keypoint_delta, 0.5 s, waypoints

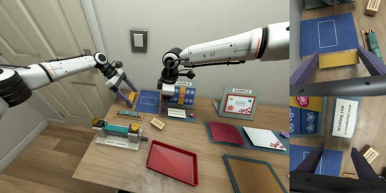R 101 399 343, 0 100 1, -17 1 -98, 73. L -71 406 422, 57 82 -11, -18 0 -98, 103. Base. Head 1 44. Camera 455, 0 69 72, 100 0 0

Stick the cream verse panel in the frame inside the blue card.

R573500481497502497498500497 L500500500502500505500500495 B500500500 E499500
